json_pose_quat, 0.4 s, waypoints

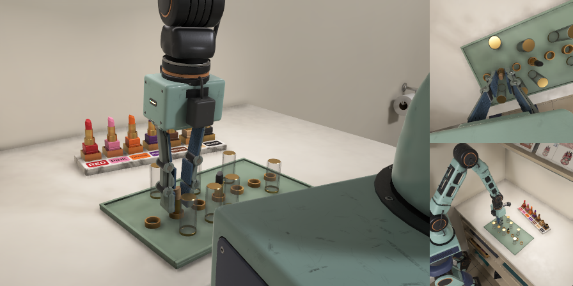R 432 54 42, 8 2 -100, 19 -98 0, 20. Camera -92 263 328, 84 -43 -34, -44 -90 4
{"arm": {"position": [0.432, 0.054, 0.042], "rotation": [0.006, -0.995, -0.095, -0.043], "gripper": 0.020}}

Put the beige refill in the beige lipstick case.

{"arm": {"position": [0.433, 0.053, 0.048], "gripper": 0.012}}
